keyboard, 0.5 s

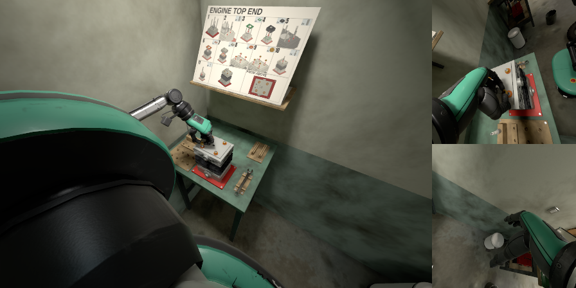R 576 147 -108, 0 100 0, 68 0 73, 96, tips 15 -12 123, 21 106 124, 4 106 125, -13 107 122, -28 104 102. L -60 441 436, -2 100 1, -97 -2 22, 3, tips 18 -34 106, 18 -58 107, 7 -45 64, -10 -42 57, -22 -42 52. Base. Head 43 45. Camera 640, 0 71 70, 100 1 0

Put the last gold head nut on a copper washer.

L> a1 f6 s1 j1 x3
